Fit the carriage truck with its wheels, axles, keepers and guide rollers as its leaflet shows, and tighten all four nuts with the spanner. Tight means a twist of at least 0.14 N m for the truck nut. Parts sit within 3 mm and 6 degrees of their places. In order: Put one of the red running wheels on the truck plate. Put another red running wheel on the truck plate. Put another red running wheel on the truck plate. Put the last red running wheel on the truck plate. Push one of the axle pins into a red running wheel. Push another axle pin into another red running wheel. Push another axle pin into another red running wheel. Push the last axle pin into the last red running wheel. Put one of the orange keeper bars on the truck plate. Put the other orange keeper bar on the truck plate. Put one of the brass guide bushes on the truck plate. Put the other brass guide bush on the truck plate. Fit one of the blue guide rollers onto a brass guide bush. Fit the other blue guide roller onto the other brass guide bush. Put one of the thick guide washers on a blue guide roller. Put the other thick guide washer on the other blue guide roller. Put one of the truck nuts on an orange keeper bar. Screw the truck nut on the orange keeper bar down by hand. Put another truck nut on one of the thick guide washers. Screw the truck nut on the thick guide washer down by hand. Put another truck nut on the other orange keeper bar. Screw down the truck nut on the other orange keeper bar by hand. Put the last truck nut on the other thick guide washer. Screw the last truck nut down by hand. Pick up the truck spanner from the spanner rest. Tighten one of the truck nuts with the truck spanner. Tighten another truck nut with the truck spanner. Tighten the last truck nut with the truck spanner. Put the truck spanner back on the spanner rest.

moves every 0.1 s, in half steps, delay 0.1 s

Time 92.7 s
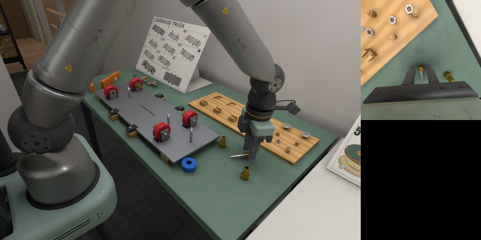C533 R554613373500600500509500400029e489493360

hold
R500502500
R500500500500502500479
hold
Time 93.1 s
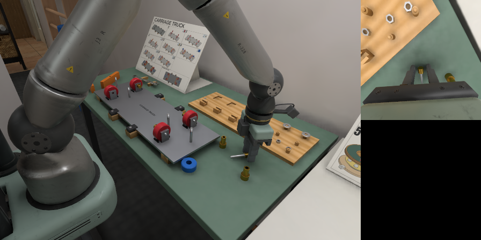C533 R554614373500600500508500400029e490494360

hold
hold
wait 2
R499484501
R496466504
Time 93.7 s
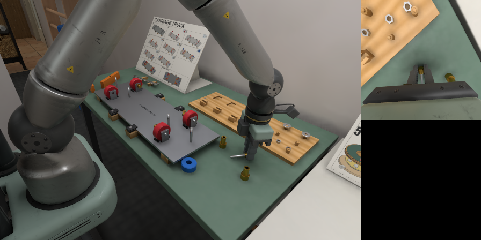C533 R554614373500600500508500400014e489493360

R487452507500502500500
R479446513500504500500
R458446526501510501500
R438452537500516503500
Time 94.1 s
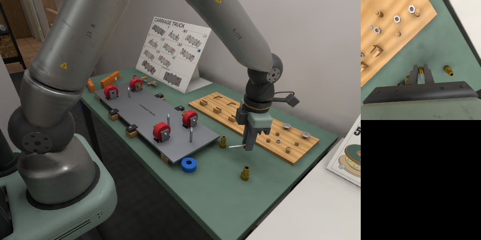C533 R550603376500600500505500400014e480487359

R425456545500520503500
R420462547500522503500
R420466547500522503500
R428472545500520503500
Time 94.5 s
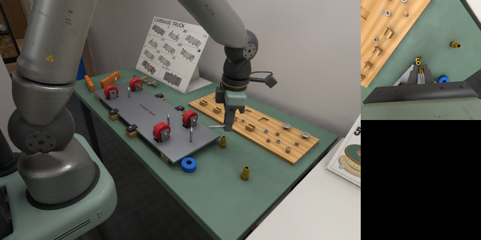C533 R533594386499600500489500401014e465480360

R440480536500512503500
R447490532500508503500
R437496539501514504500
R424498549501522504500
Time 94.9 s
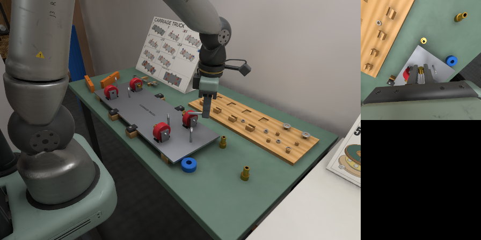C533 R519590394497600501479500402014e456477359

R414500553500524503500
R410502555500524503500
R410502555503522503500
R411504553503522503500
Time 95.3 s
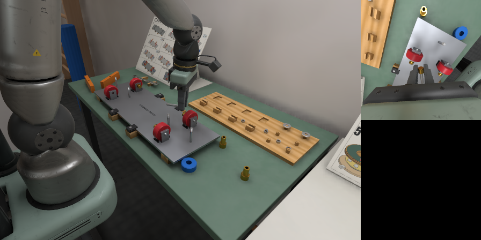C533 R500590406495600502461500408014e448475358

R410506555501524504500
R410510555501524504500
R411510556501524501500
R410510555501524501500
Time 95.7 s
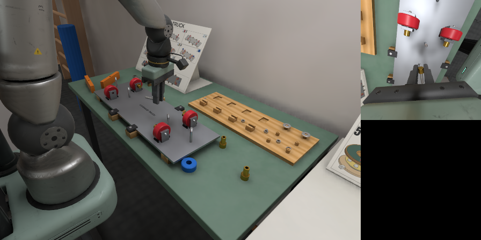C533 R480592418494600504445500416014e443475359

R411512556503522503500
R411512553503522503500
R413512552503522503500
R417512550503522503500
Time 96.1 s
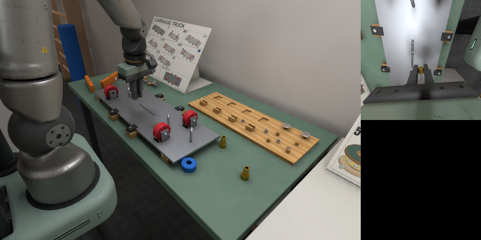C533 R460594430494600506432500427014e441475364

R435518540503518503500
R455524529501512501500
R476528516
R490528507501502501500
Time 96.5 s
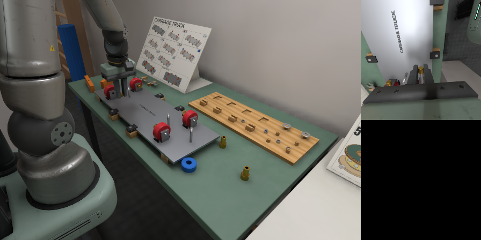C533 R447599438494599508424500436014e441477371

R499518501
R500506500500500500500
hold
hold
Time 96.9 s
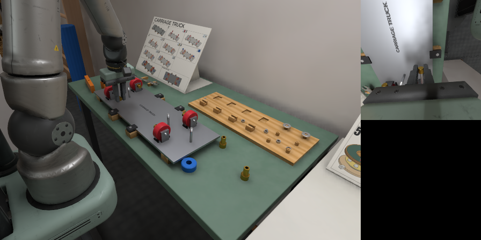C533 R446602438493599508423500436014e442478372

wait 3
R499500504
R494500509
R490500513
R487500516
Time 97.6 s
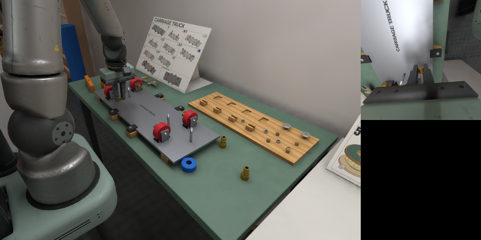C533 R446602439493599508423500436014e442478374

R492500511
hold
hold
R493500507
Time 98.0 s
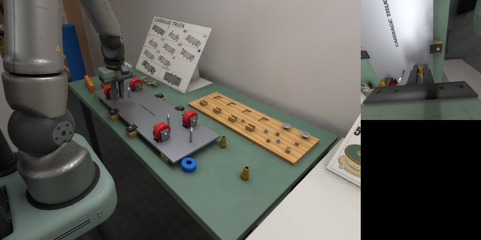C533 R444602441493599508423500436014e442478375

R487500516
R482500521
R479498524
R480498523
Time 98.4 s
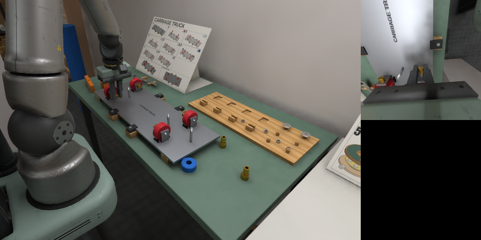C533 R441603445493599508423500436014e441479378

R485500519
R492500511
hold
hold
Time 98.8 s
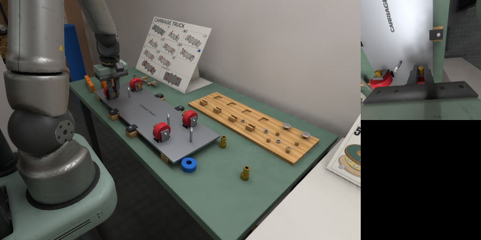C533 R438603448493599508423500436014e441480380

R499498501500500500510
hold
R500500500
hold
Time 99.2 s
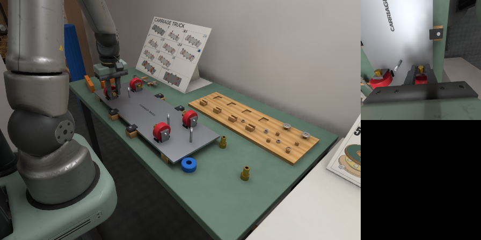C533 R438602448493599508423500436024e441480380

hold
hold
hold
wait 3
R506490494
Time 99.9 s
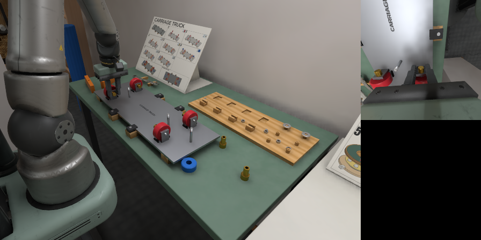C533 R438602448493599508423500436024e441480380

R510478490
R506462491
R500452500500498500500
R496460510500490500500
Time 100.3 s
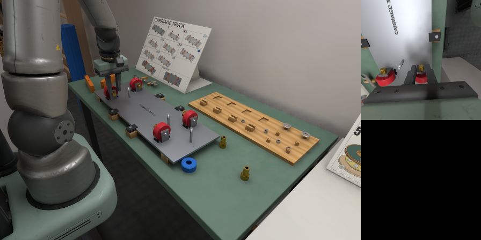C533 R439595447493599508424500436024e440478373

R493476518500482500500
R492488526499474499500
R490496530499468499500
R488500533499464499500
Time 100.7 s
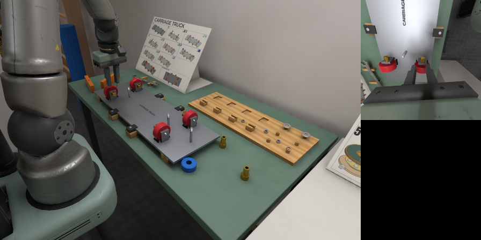C533 R437591452493600506437500422024e440479376

R486500534499462499505
R486500534499464499500
R488502535500464500500
R488502535501464499500e514516531
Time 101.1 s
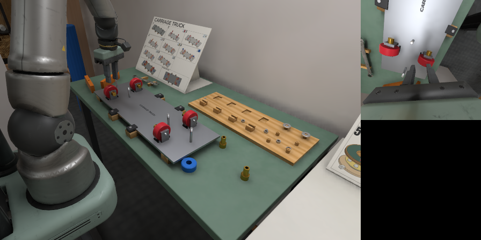C533 R434591460492600503462500407029e442482383

R488500535500464497500
R488500535500464497500
R486502534499464499500
R488502533500464500500
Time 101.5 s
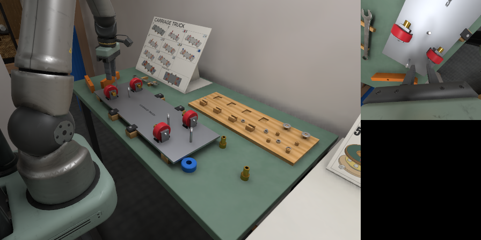C533 R432591468493600500489500401029e445486391

R489500534501464499500
R488500533501464499500
R489502531500464497500
R489502531500464497500
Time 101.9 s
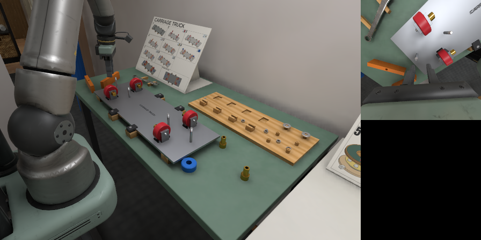C533 R429592475495600499518500402029e446490397

R489502531501464499500
R490504533501466499500
R489504534501466499500
R485504538501466499500
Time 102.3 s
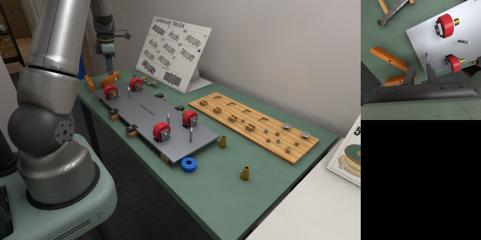C533 R427592482496600498544500410029e446495404

R486504540501464499500
R485504541501464499500
R486504540501464499500
R488506538501464499500
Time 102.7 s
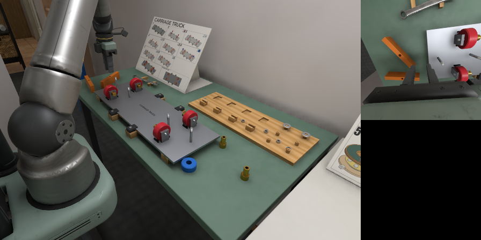C533 R423593491498600498567500426029e446501411

R486508537501464499500
R486508537501464499500
R488506535501464499500e503534528
R489508534503464500500
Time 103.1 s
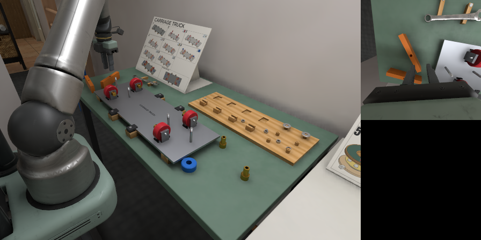C533 R420595499499600498585500448029e446509418

R489510531503466500500
R489516526501472499500
R492524523501480499500
R496530513503488500500
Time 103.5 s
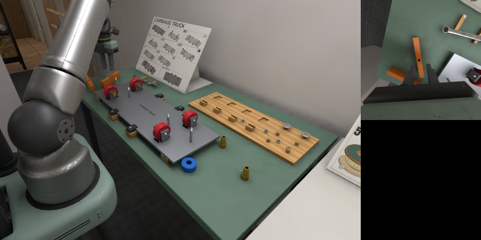C533 R418598506500600499595500467029e445515423

R499528507
R500518503500500500500
hold
hold
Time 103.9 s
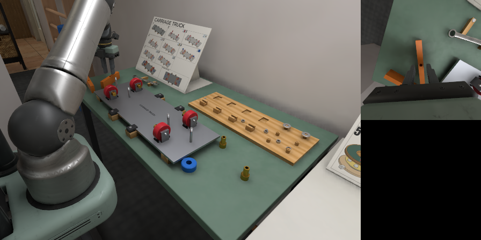C533 R418602507500600500595500469029e445517424

hold
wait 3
R500510500
R500520500
R500524500
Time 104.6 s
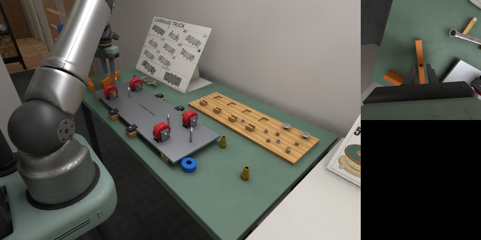C533 R418604507500600500595500469029e445518425

R499524499
R499524499
R500520500
R500512500
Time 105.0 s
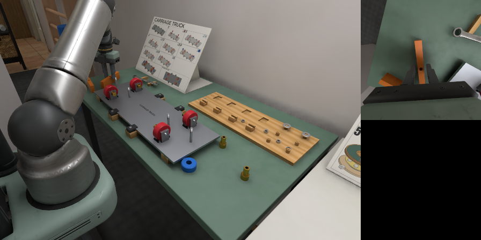C533 R418610506500600500595500469029e445520426

hold
hold
R500500500500500500479
hold
hold
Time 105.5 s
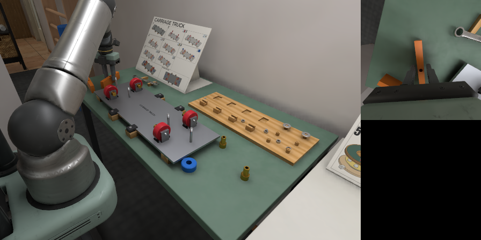C533 R418610506500600500595500469016e445520426

hold
hold
hold
R501486499
R504468493500502500500
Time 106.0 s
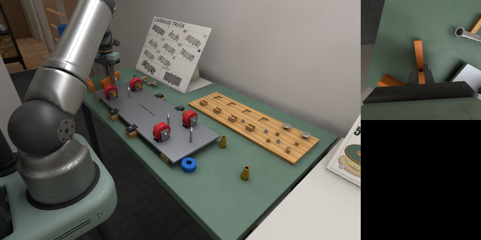C533 R418609506500600500595500469015e445519425

R511450483500506500500
R520438472500510500500
R528432457500512500500
R533436446500514500500
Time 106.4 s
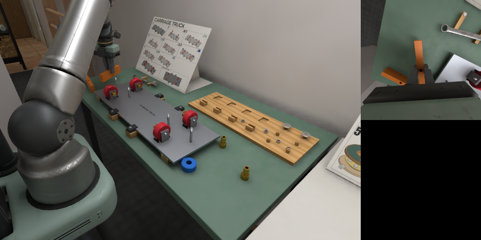C533 R422596500500600501593500463015e447509418

R543448436500518500500
R547462429497522500500e526442433
R552474422497524500500
R553482420499528501500
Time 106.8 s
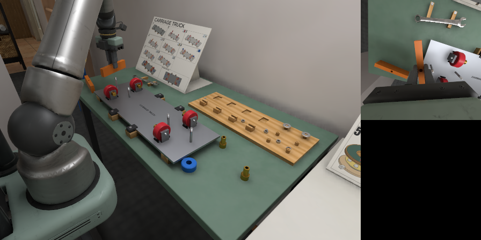C533 R432587485500600500586500448015e452495403

R553488417500528500500
R553494417499526499500
R552496419497526500500
R552496422499526501500
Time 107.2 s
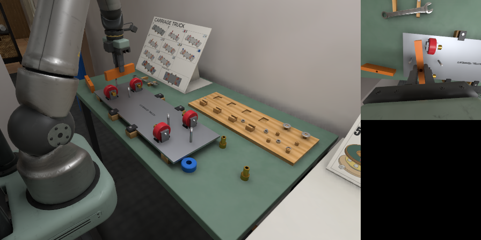C533 R444586466500600500573500431015e452485386

R540502436500520500500
R529508453500516500500
R518516473
R508522489
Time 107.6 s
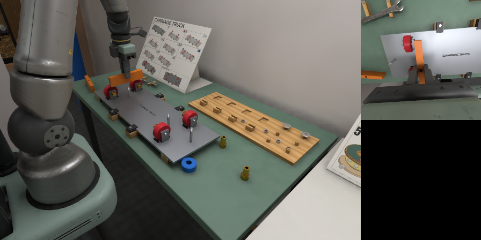C533 R451587455499600501564501423015e451481378

R503516497499500499500
hold
hold
hold
hold
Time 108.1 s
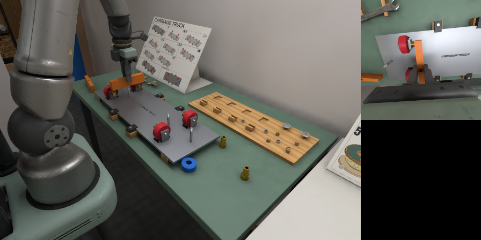C533 R452590455500600500564500423015e452481379

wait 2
R499504501
R499508501
R500514500
R500516500
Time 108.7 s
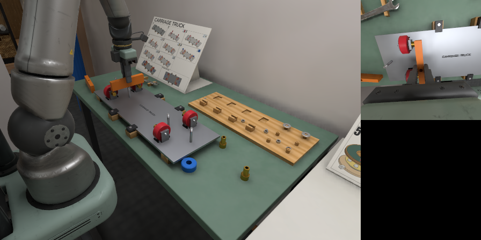C533 R451591455500600500564500423015e452482380

R500520500
R499522499
R499514499
R500504500
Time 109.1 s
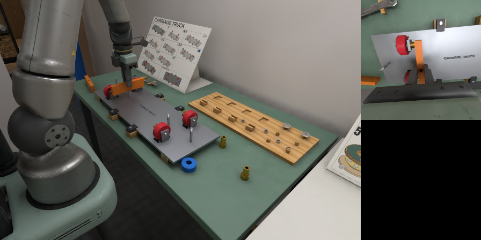C533 R451595455500600500564500423015e453483382

hold
hold
R501508499
R501516499
R500522500
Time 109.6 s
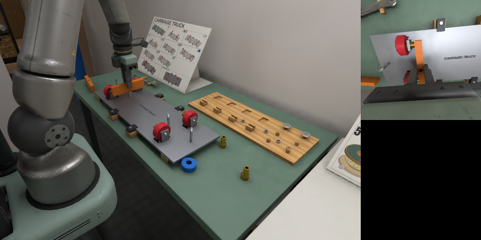C533 R451597455500600500564500423015e453484383

R500526500
R500524500
R500518500
R500510500
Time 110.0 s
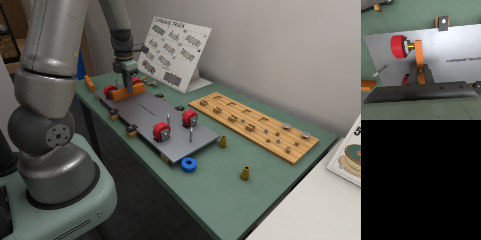C533 R451602455500600500564500423015e455485386

hold
hold
hold
R500500500500500500510
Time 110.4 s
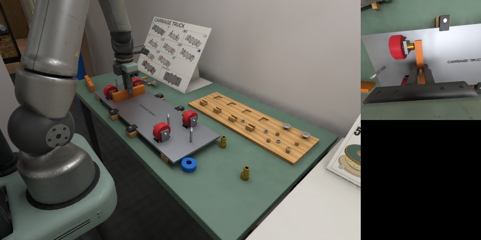C533 R451603455500600500564500423015e455485386

R500500500500500500509
hold
hold
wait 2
R500484500
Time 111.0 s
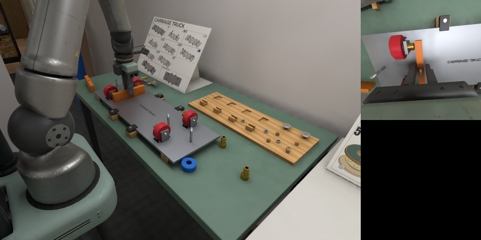C533 R451603455500600500564500423024e455485386

R497468500
R490458504500496500500
R485456513500490500500
R475468520500480500500
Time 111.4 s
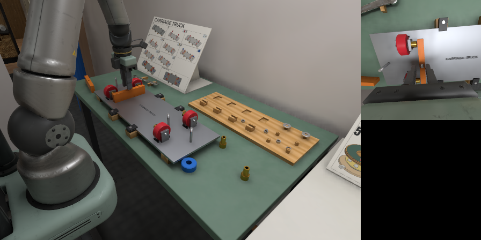C533 R450594456500600500567500425024e452483383

R463482526500470500500
R459490530500466500500e506512520
R461494529500468500505
R461498529500474500500
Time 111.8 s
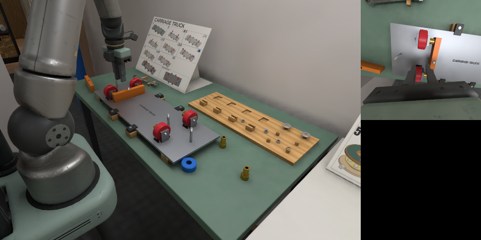C533 R441592462500600500582500443029e453485386

R456500530500476500500
R458500529500472500500
R461500529500468500500
R454500533500466500500
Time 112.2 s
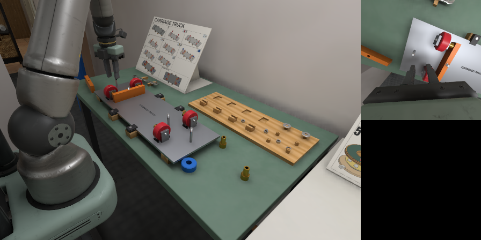C533 R432591469500600500593500463029e452488393

R449504537500466500500
R448504536501466501500
R454504533501468501500
R459506530500468500500
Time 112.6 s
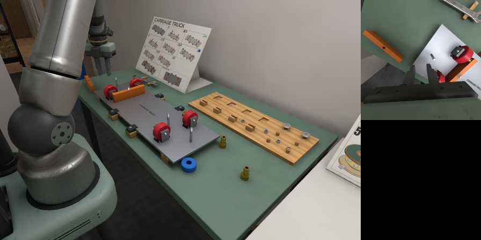C533 R421592477500600500599500488029e451494401

R459506530500466500500
R458506529500466500500
R456506530500466500500
R454508533500464500500
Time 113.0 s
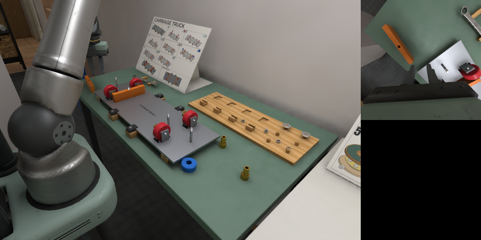C533 R411593483500600500599500514029e448500409

R452508534501464501500e489536540
R452508534500464500500e488538538
R454510533501466499500
R459518527501472499500
